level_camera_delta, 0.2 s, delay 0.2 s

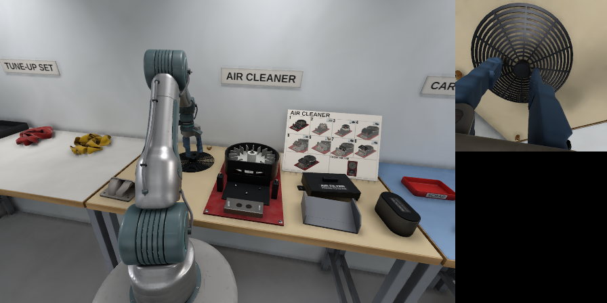R -181 490 936, 0 100 0, -78 0 -63, 52. Base. Camera 536, 1 45 89, 100 -2 0

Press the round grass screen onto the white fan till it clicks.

R500525500500500501500 B500500500
